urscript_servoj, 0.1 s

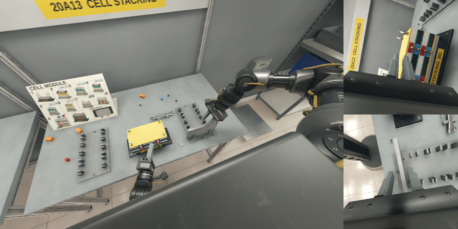R joints 71 68 -94 114 -56 3 43, 405 -339 1009, 1 42 -91, 100 -2 0, 34. L joints -4 16 -74 111 49 -7 -92, 371 -15 1009, 90 -43 -6, -7 0 -100, 10. Torso joints 915. Base. Camera 119 -26 1601, 55 -21 -81, -35 -94 0
servoj([1.2391, 1.1893, -1.6353, 1.9830, -0.9707, 0.0580, 0.7422]) # right
rq_move(176) # right
servoj([-0.0771, 0.2730, -1.2836, 1.9404, 0.8521, -0.1211, -1.6069]) # left
rq_move(231) # left
set_torso([0.915])
set_base([0.000, 0.000, 0.0000])

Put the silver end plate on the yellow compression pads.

servoj([1.2358, 1.1879, -1.6365, 1.9795, -0.9674, 0.0570, 0.7392]) # right
servoj([-0.0778, 0.2829, -1.2816, 1.9537, 0.8516, -0.1300, -1.6074]) # left
set_base([0.000, 0.000, 0.0003])
